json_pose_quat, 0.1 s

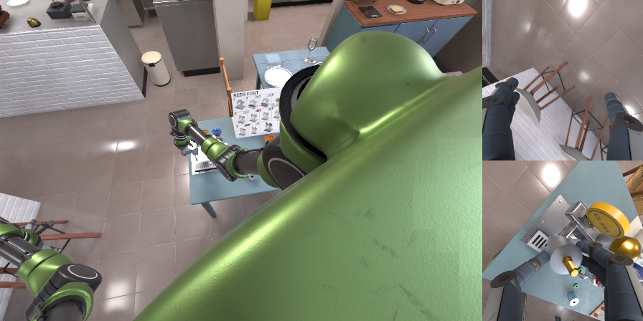R 622 -246 964, 6 -28 -96, 21 -94 28, 39, tips 0 -28 145, 12 28 147, -12 28 147. L 689 443 1044, 45 16 -88, -89 4 -45, 126, tips 0 75 145, 12 -74 147, -12 -74 147. Base. Head -48 63. Camera 80 -45 1816, 30 -34 -89, -74 -67 0
{"right": {"position": [0.622, -0.246, 0.964], "rotation": [0.142, 0.984, 0.107, 0.013], "gripper": 0.039, "thumb": [0.000, -0.028, 0.145], "index": [0.012, 0.028, 0.147], "middle": [-0.012, 0.028, 0.147]}, "left": {"position": [0.689, 0.443, 1.044], "rotation": [0.223, -0.685, 0.685, -0.104], "gripper": 0.126, "thumb": [0.000, 0.075, 0.145], "index": [0.012, -0.074, 0.147], "middle": [-0.012, -0.074, 0.147]}, "base": [0.000, 0.000, 0.000], "head": [-0.834, 1.100]}

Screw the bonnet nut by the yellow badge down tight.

{"right": {"position": [0.622, -0.247, 0.964], "rotation": [0.139, 0.972, -0.188, -0.025], "gripper": 0.024, "thumb": [0.000, -0.008, 0.138], "index": [0.012, 0.012, 0.142], "middle": [-0.012, 0.011, 0.142]}, "left": {"position": [0.688, 0.442, 1.044]}}
